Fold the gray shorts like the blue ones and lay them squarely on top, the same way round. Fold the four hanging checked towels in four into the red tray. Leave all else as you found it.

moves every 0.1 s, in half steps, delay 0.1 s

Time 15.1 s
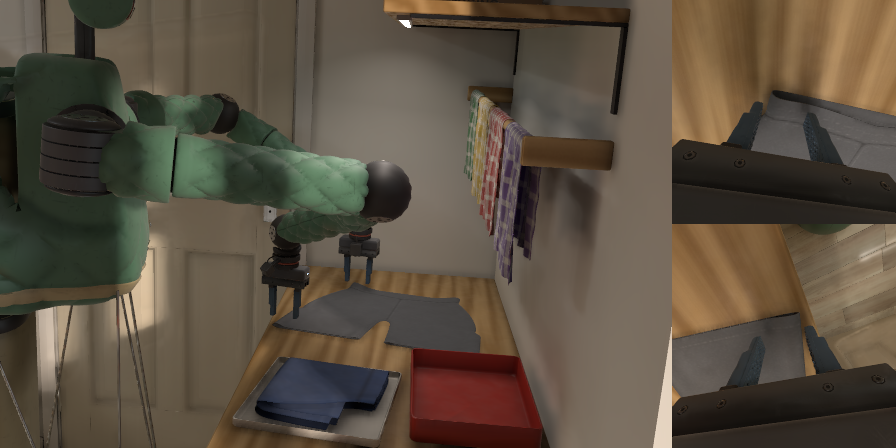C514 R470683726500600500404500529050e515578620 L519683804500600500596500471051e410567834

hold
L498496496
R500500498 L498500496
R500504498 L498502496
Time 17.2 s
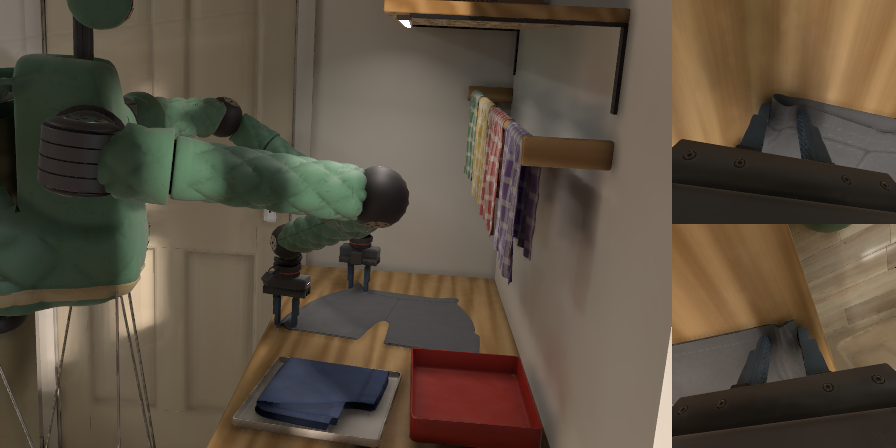C514 R471689726501600500404500529033e515581620 L520689802501600500596499471034e413570833

R506502495 L504502496
R506502495500500502494 L504502496502500500494
R506502495 L504500496502500500500
R504502496500500500495 L504500496500500502495
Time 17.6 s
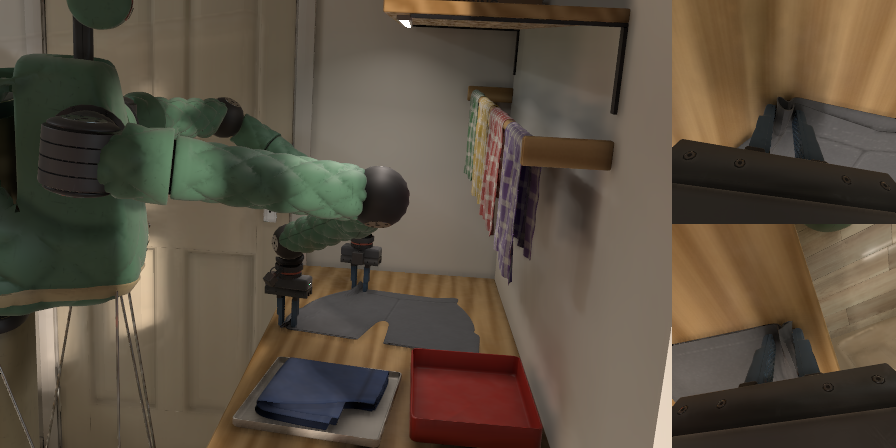C514 R472689726500600500404500529022e515581619 L521689802501600500596499471022e414570833

R506502495 L506502495
R506502495500500500494 L504500498500500500495
R505502494 L504500498
R503502494500500500494 L502500498502500500494
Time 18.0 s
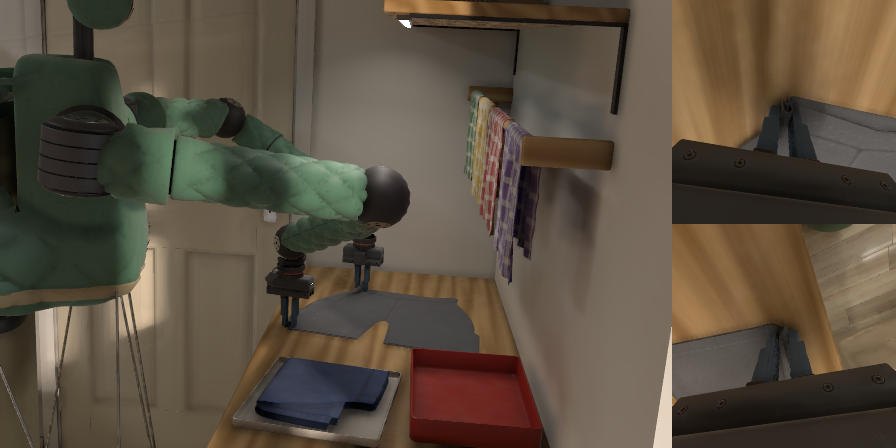C514 R473689726500600500404500529012e515581619 L522689801500600499596499471012e415570832

R505502494500500500494 L504500496502500500494
R508502495 L506500495
R506502495
hold
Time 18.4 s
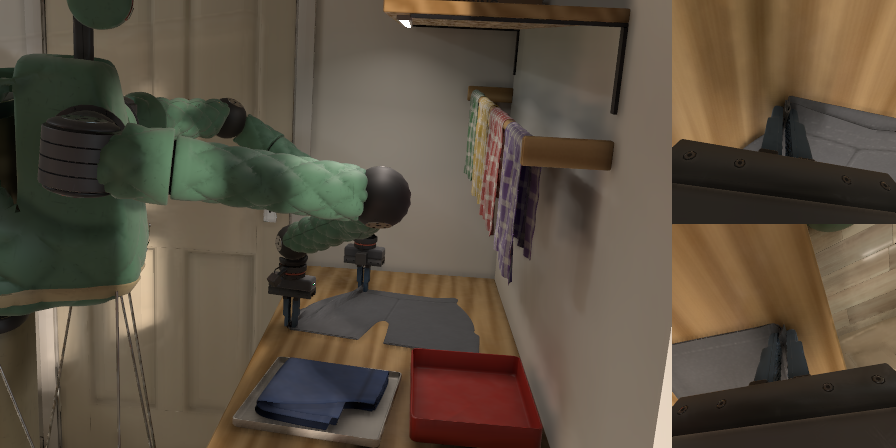C514 R475689725500600500404500529008e516581618 L523689801501600500596499471006e416570832

L498502500500500500490
hold
hold
hold
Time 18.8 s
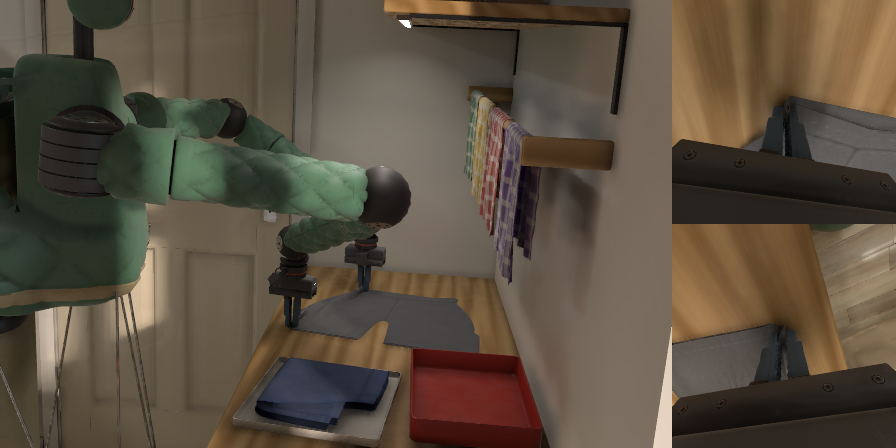C514 R475689725500600500404500529008e516581618 L523689801501600500596499471005e417570832

R503492494 L500496498
R507482493 L502490498
R511470493 L506482495
R511460493 L507474493
R515450491 L507468491
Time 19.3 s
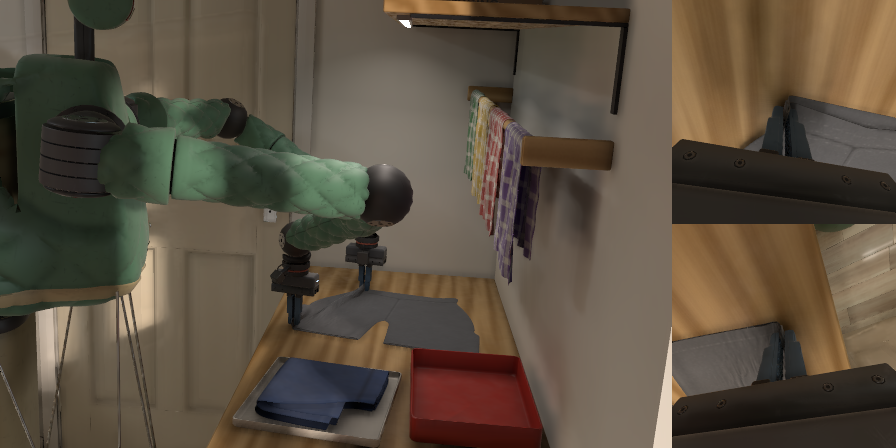C514 R477686724500600500404500529005e516579616 L524688801500600500596500471005e417570831

R519446490e505472488 L509466493e519492492
R523448490e505470488 L511468493
R525450490e505472486 L513468493
R527452490 L513472493
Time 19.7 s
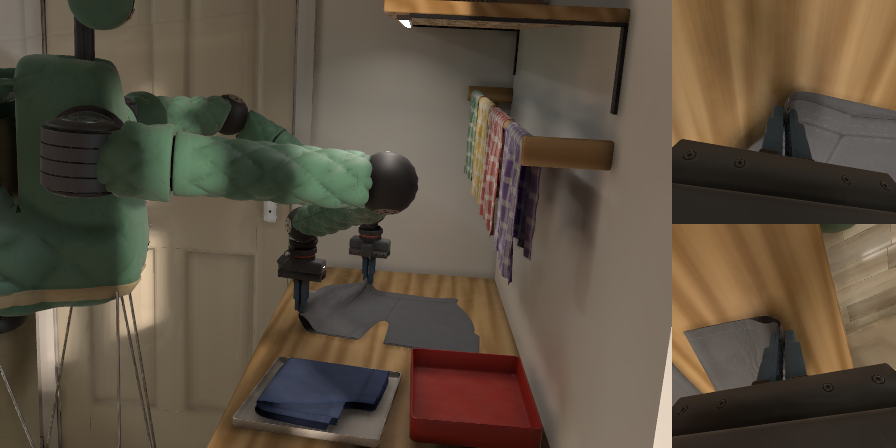C514 R481676723500600500404500529005e518572612 L527682799501600500596499471005e418567831

R529450489 L515470493
R531452487 L515472493
R531454487 L515472493
R533454487 L517472492
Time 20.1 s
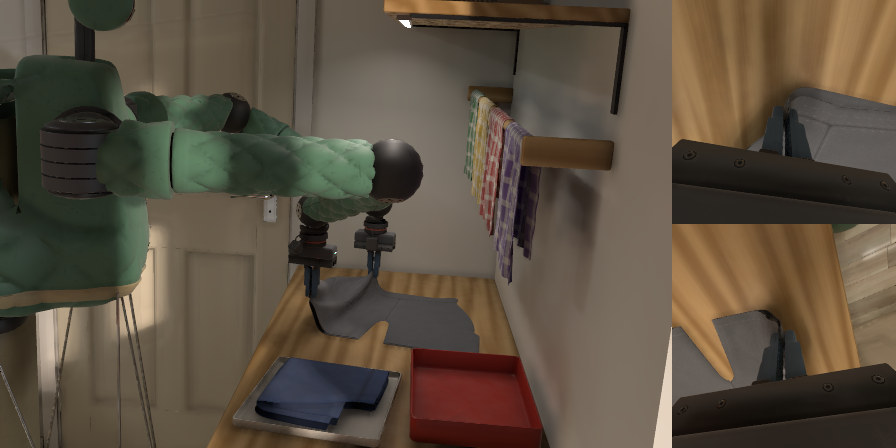C514 R487666721500600500404500529005e519566607 L530676798500600500596499471005e419566831

R533454487 L518472494
R533456487e501478486 L518474494
R533458487 L517474492e533496485
R537458487 L519474490
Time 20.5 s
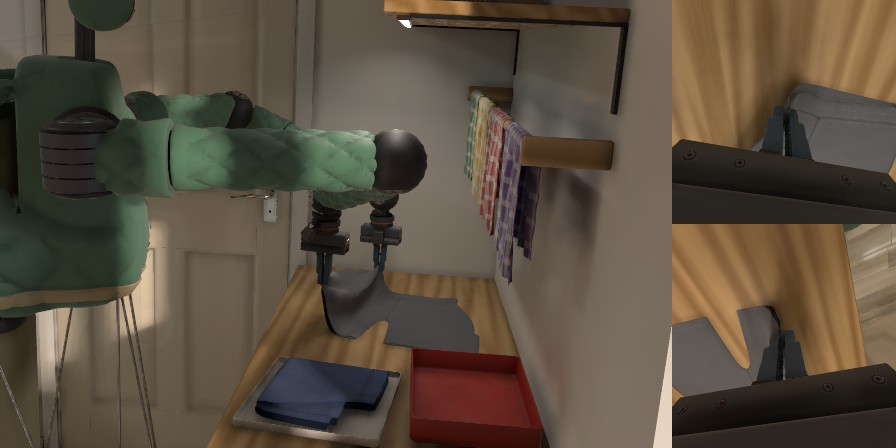C514 R495657719500600500404500529005e519560602 L534671797500600500596500471005e421565830

R537456487 L521470490
R537460485 L519478490
R539458485 L519476492
R541460484 L521476492
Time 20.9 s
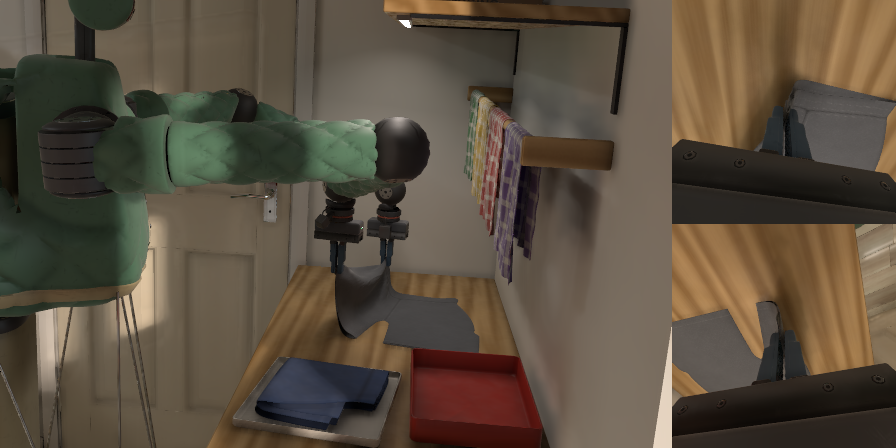C514 R503649716500600500404500529005e519555597 L539667796500600500596500471005e425562828

R539464487 L521478492
R543470484 L523480490
R545474484 L523484490
R547478484 L523486490
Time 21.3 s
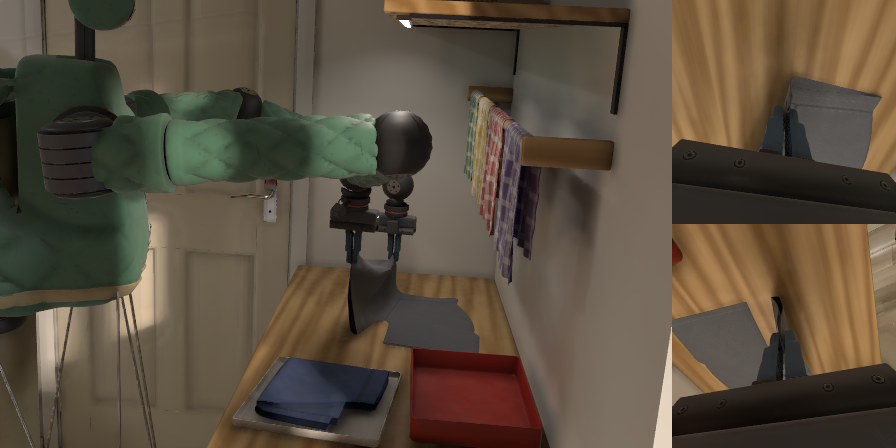C514 R512642714500600500404500529005e519552592 L544663794500600500596500471005e428561826

R549480484e501502490 L525488490e540504472
R551486482e501506490 L527490490
R550490480e501510492 L527490490
R550498480e501516494 L527496490
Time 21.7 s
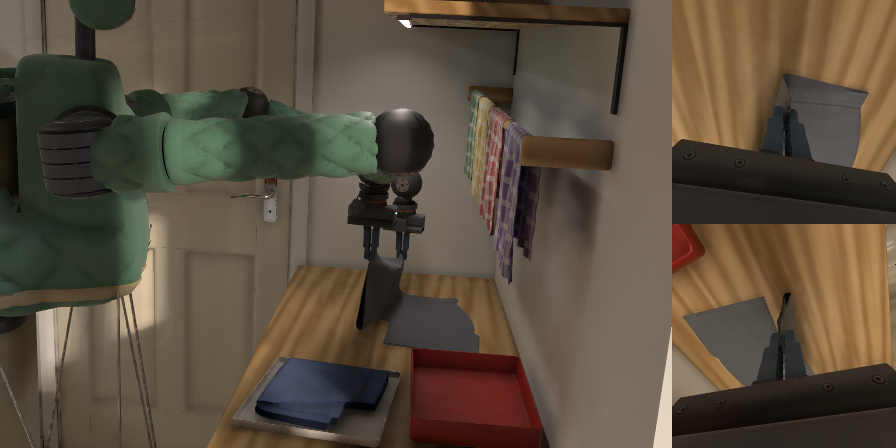C514 R522638711500600500404500529005e519550588 L549661793500600500596500471005e433560823

R549506482e502520498 L525502490
R549512484e502524504 L525504490
R547518484e501522506 L525506490
R545524482 L523510490
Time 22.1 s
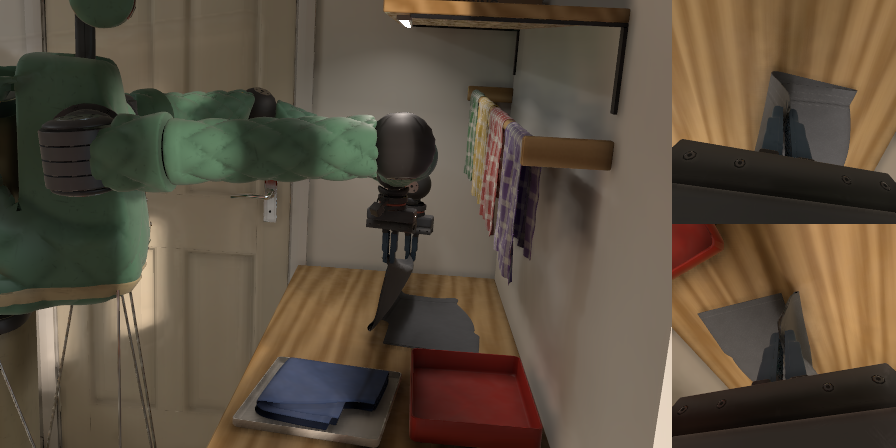C514 R533640707500600500404500529005e520552585 L555662791500600500596500471005e439561820

R543524484 L523510490e545520468
R541522484 L523508490e545512466
R539530485 L519514492e543522468
R539534485 L519518490e541530468
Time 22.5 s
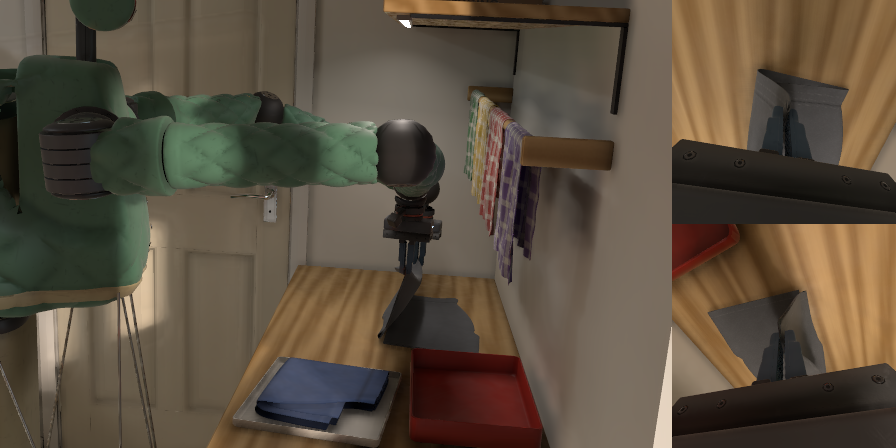C514 R543645704500600500404500529005e520555584 L561665789500600500596500471005e444563816

R539534487 L519518492
R537534487 L519516492
R535536487 L519516492
R535536487 L517516492
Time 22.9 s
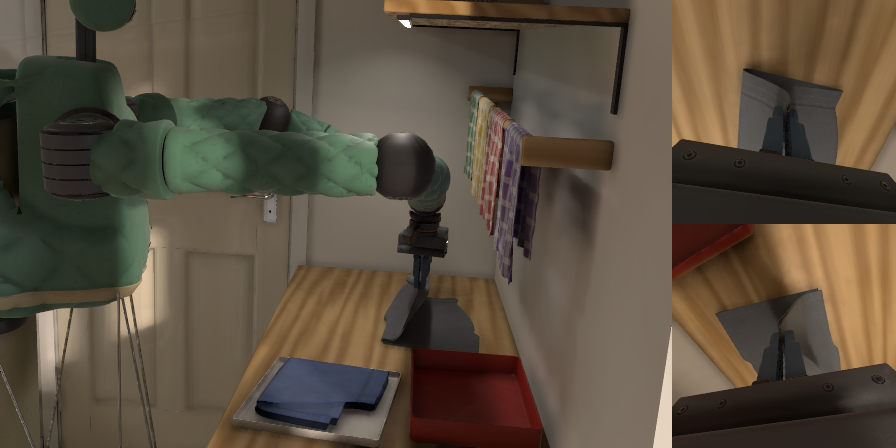C514 R552654702500600500404500529005e520561584 L565670788500600500596500471005e448566813

R535536485 L517516492
R533536485 L517518490
R535538487 L517520490
R533540487e498536524 L517520492
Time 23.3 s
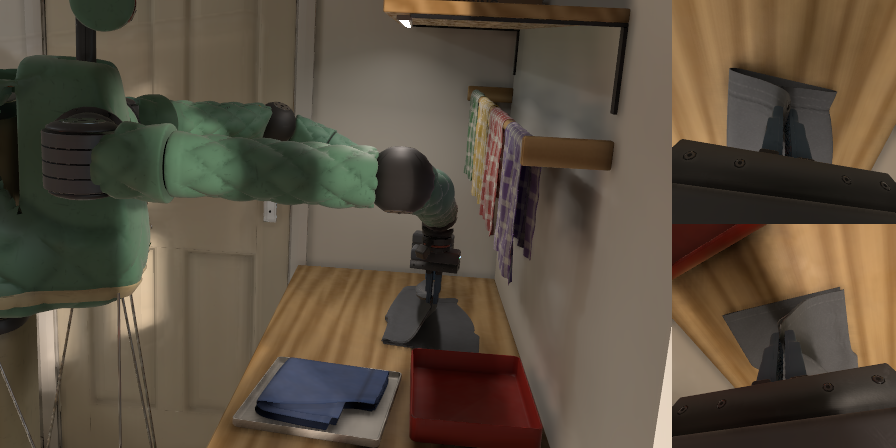C514 R559662699500600500404500529005e520566584 L570674786500600500596500471005e453570809

R531540487 L517522492
R531538489 L515520493
R527542490 L513518493
R529542487 L515518493
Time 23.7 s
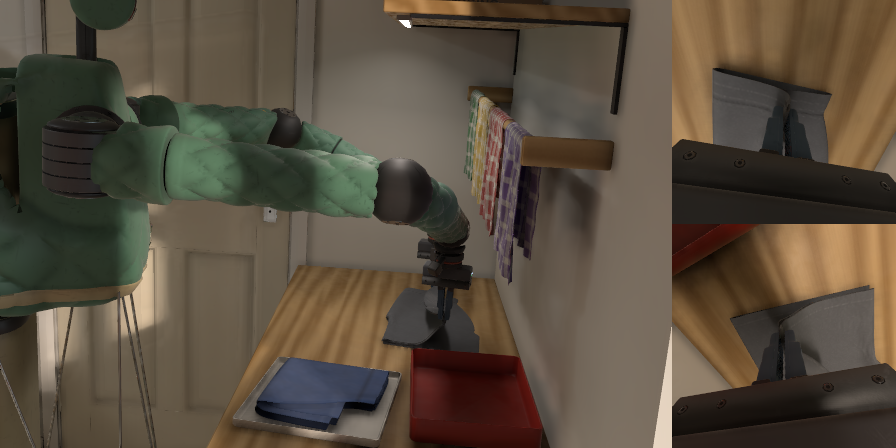C514 R567671697500600500404500529005e520572586 L574680785500600500596500471005e457573805

R527540488 L513516493
R525540490e495542533 L512514495
R521536492e495536535 L512510495
R517528492 L508508495
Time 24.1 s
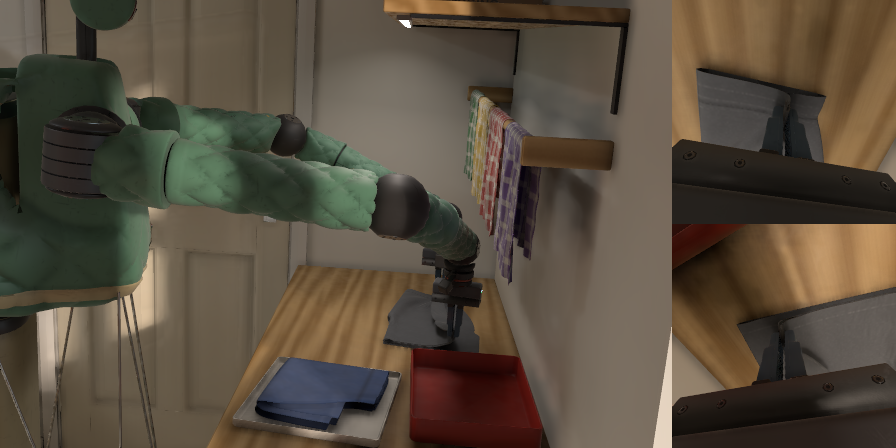C514 R573680695500600500404500529005e519578588 L577684784500600500596500471005e460577801

R511518493 L504504496
R504508496
R500500496
hold
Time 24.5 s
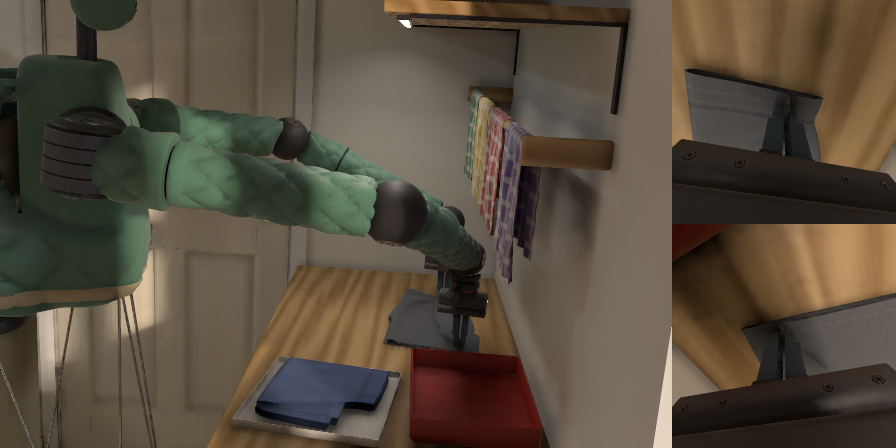C514 R576686694500600500404500529005e519581590 L578686784500600500596500471005e461578800

hold
R500496498 L500496498
R502498498500500500509 L502498498500500500510
R506498495 L506498497
R508500495500500500517 L508498495502500500521
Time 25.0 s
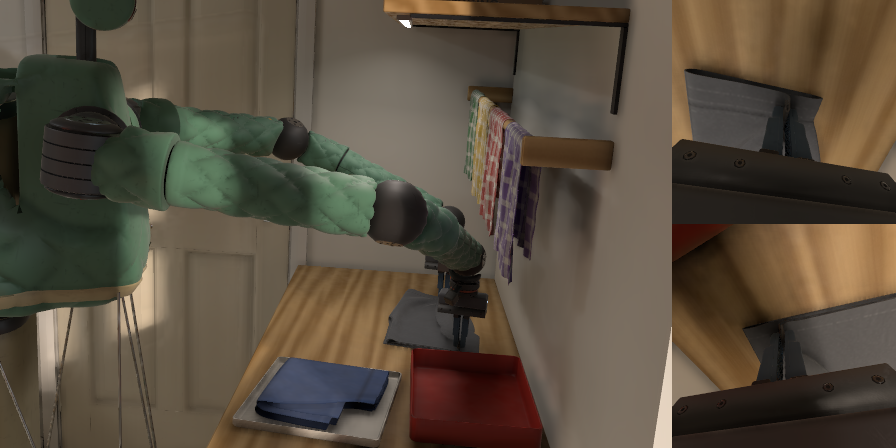C514 R576686694500600500404500529008e519582590 L579686784500600500596500471005e462579799

R508498495 L509496493
R509498493500500500506 L509496493500500500505
R513496493 L511494493e533520459
R515496493 L515496493
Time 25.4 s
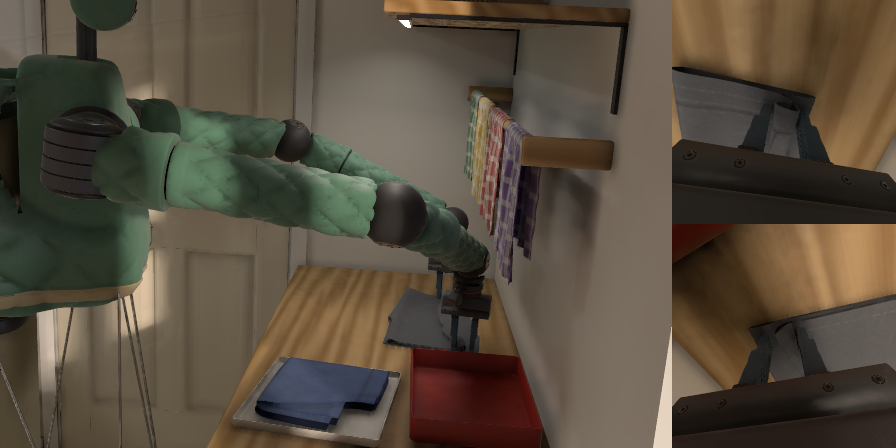C514 R578686693500600500404500529031e519582590 L581686783500600500596500471031e463580797

R517496492 L519494490
R521498490 L519496490502500500503
R519498492 L519494492
R515496493500500498503 L515494493
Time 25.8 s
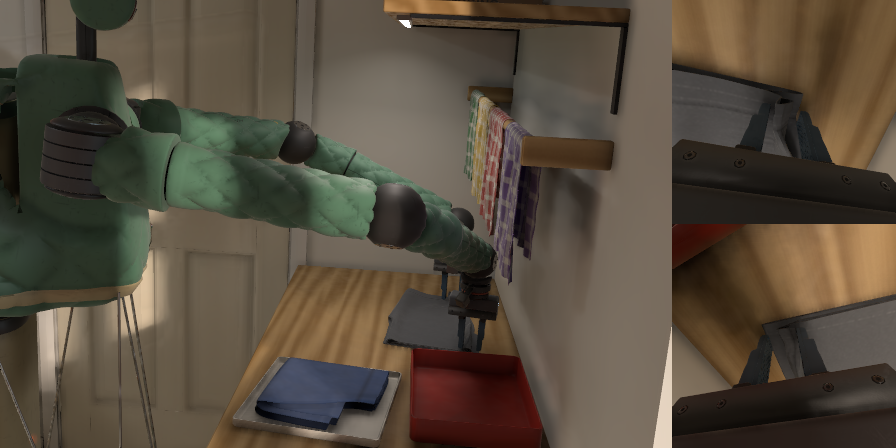C514 R582686692500600500404500529031e519583591 L585686782500600500596500471034e467580793

R509490493 L510490495
R506484495 L506484497
R502476498 L502474496
R502472498e498498522 L500470496
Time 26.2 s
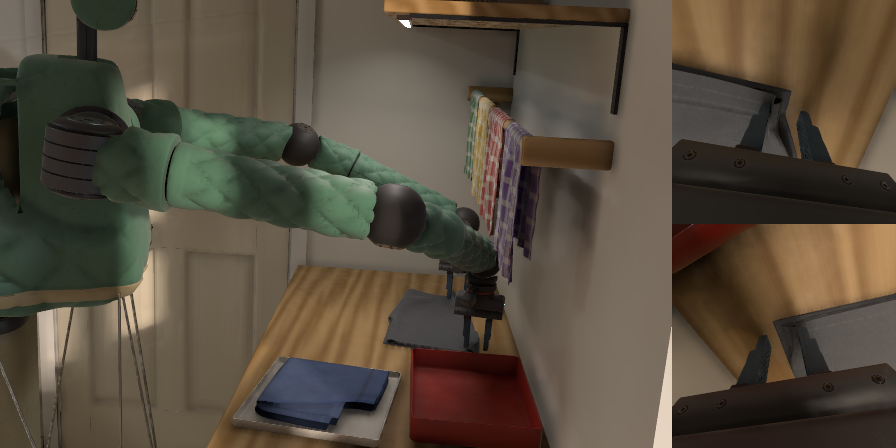C514 R585685691500600500404500529034e519583592 L588685781500600500596500471034e469581790

R500474496 L500472498
R500478496 L500478498
L498486498
hold
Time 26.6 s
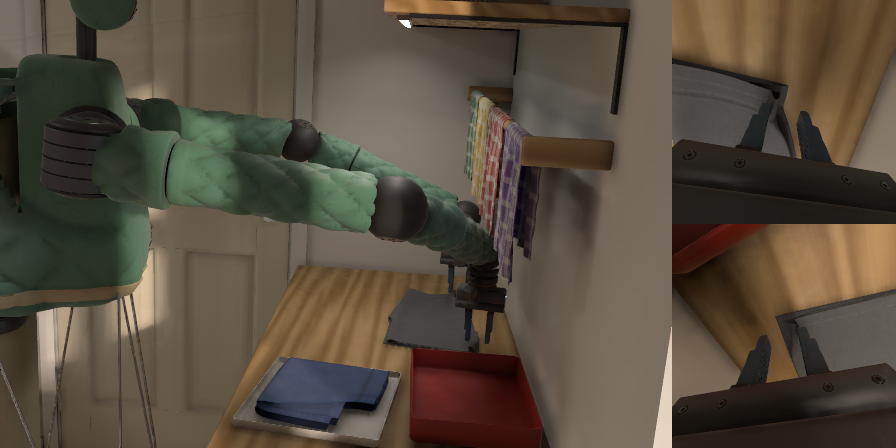C514 R586680691501600500404501529034e519580591 L589681781500600500596500471034e469578791

hold
R498496498
R496496500
R492494505502494500500 L489492493500494500500
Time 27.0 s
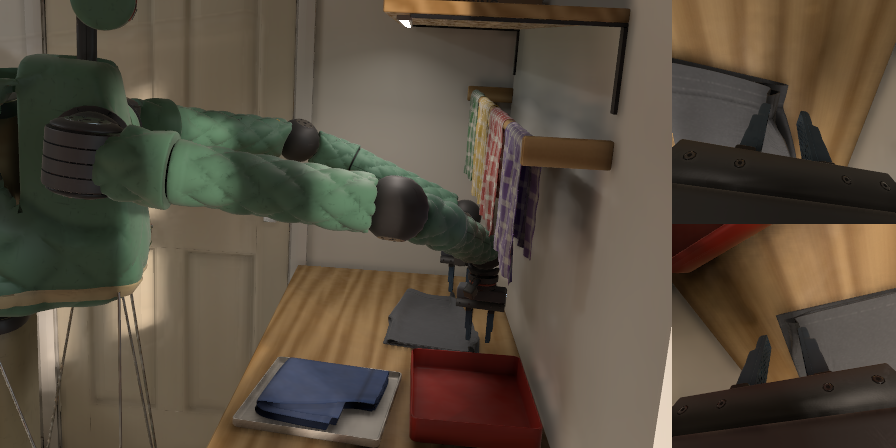C514 R586680691500600500404500529034e519579591 L589680781500600500596500471034e469578791

R487494509502488500503 L483490487500486500503
R481494516500478500500 L474488482500478500500e507502491
R476494524500470500504 L468486475500472500504
R474494528500466500500 L461484471500466500500
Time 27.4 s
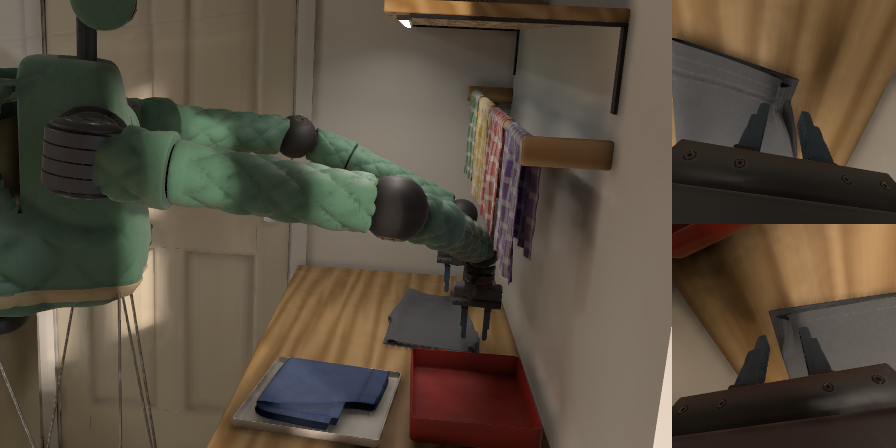C514 R583680694500600500402500518038e519579591 L585679778500600500598500482038e467576794

R474494528500464500500 L459484469500464500500
R477496530500464500500e494516543 L459486465500462500500
R479496530500464500504e494514545 L459488467500462500504
R482494530500464500500e494516547 L461490465500464500500
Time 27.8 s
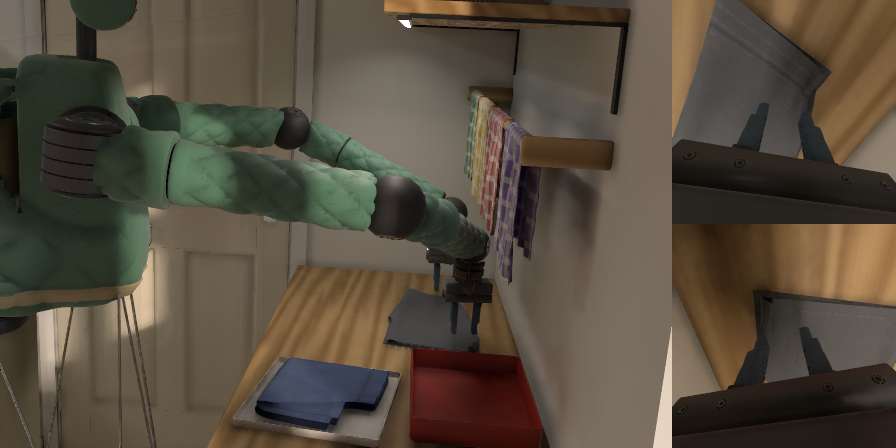C514 R578679701500600500400500492042e519580595 L577677772501600500600499509042e462571800

R484496529500462500500e492522545 L459492465500464500500
R490496527500462500500e492522549 L461490465500464500500
R492496529500462500504 L463492465500462502504
R494496529500464500500 L463496465498462502500e507506493
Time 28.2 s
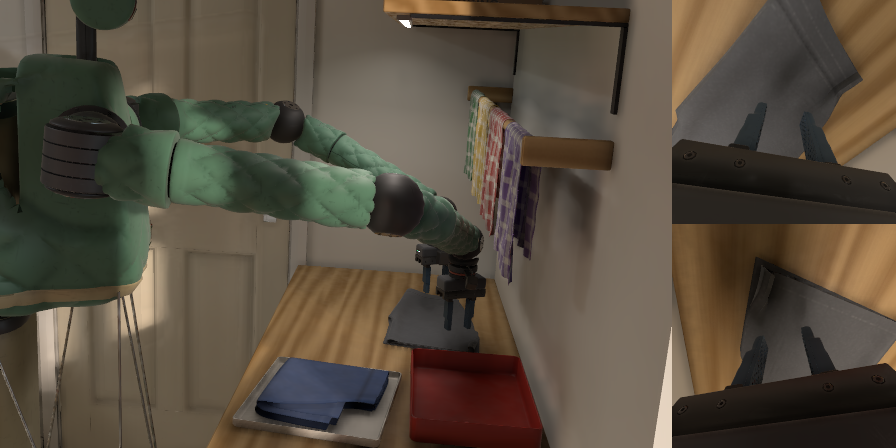C514 R576679707500600500406500465046e518580600 L569676765501600501594499535046e458567803

R498496528500464500500 L463496465498462500500e506504495
R502496528502462500500 L463496465500464500500e504500496
R502496528502462498503 L465498463500464500504
R504496528500464498500 L465500463500464500500
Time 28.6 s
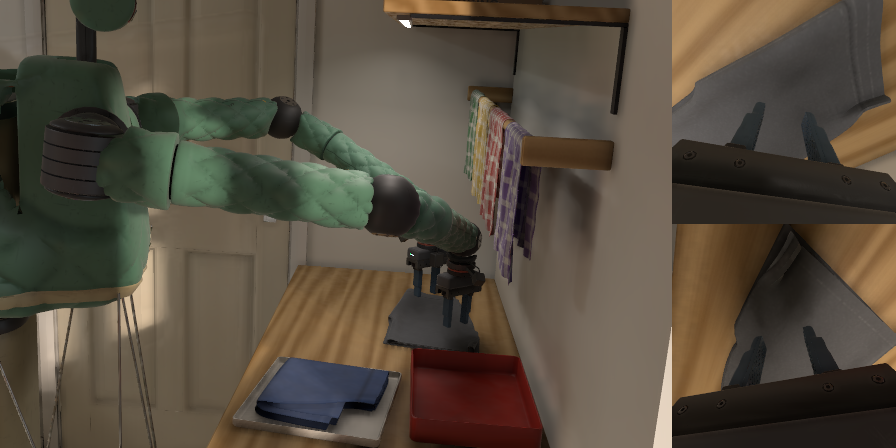C514 R576679714499600500419500441049e518582607 L562676758500600500581500559050e456565806

R505498530500464500500 L465502463500462500500
R508500527500464500500e482524566 L467502463500462500500
R508500525500464500504e479522564 L467504463500464502504
R512498527500462498500e478526568 L466506461500464502500
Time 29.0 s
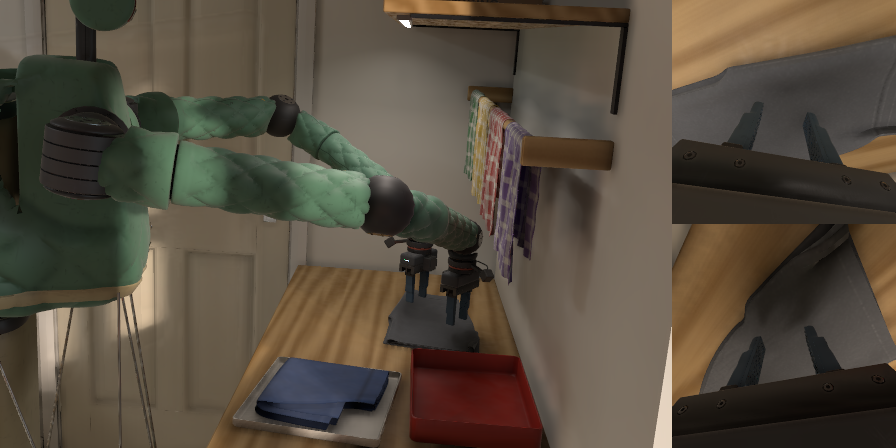C514 R578680720499600500438500421053e516584614 L555677751500600500561500579054e455564807

R512500525500464498500e478532572 L466508461500464500500
R514500525500466500500e472530573 L468508461500464500500
R516498523502468500500 L473506466500468500500
R513498515502476500500 L480504474500476500500
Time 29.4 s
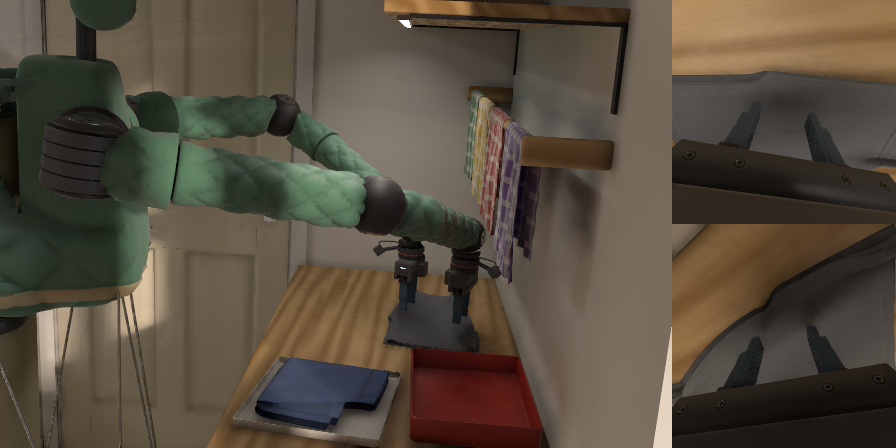C514 R581680726499600500461500408053e513586624 L548679743500600500539500592054e455563806

R509498509500482498503 L484502479500484500503
L491500489500492500500
R498496500
hold
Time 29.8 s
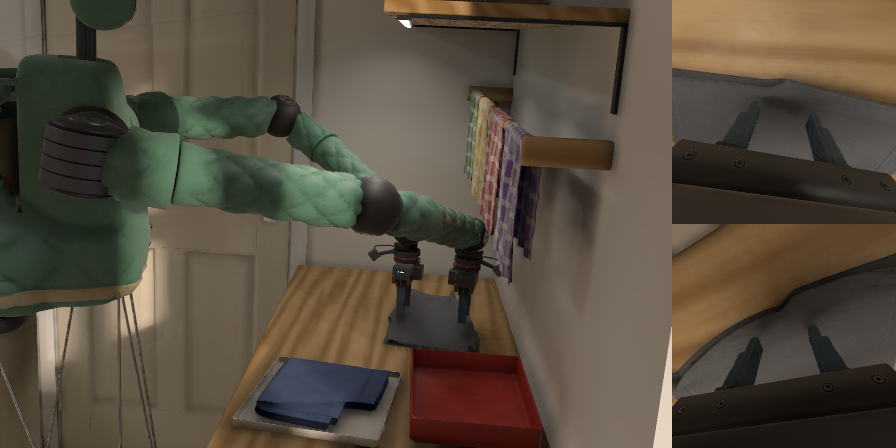C514 R583680728500600500471500404056e512587629 L546681740500600500529500596057e456564806

hold
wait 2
R498500498 L498500498
R498504498 L498504498
R498510498 L498510498
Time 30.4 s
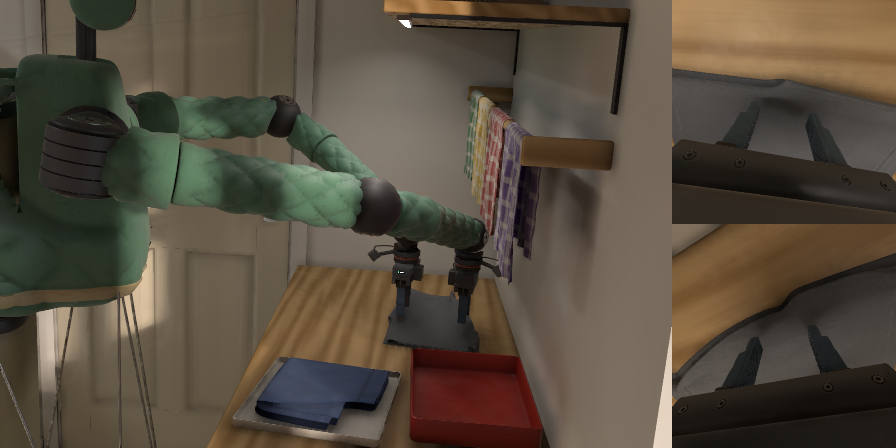C514 R583681729500600500471500404056e511587629 L546681740500600500529500596057e456564806

R498514496 L498514498e517520484
R498518496e477530540 L498518498e519520482
R498518496 L500518496
R498514498 L498518498
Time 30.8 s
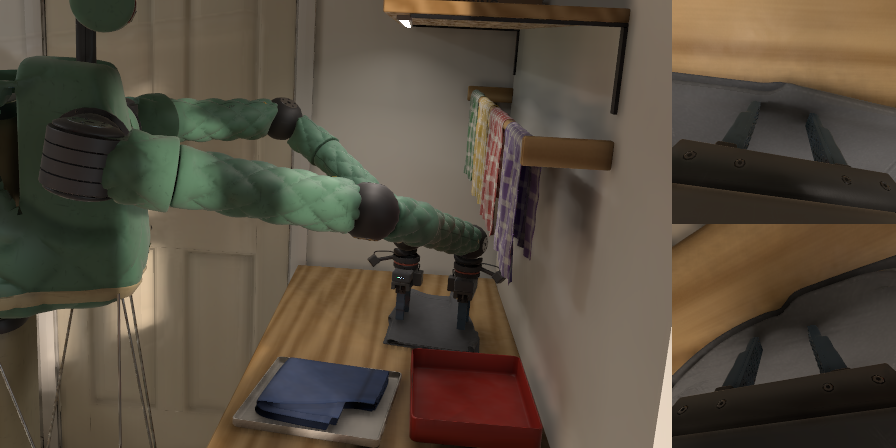C514 R583685729500600500471500404056e511590630 L546685740500600500529500596057e457565805

R496518496 L496518498500500500497
R496512496 L498512498
R496506496 L500508498
R496502496500500500497 L498504498
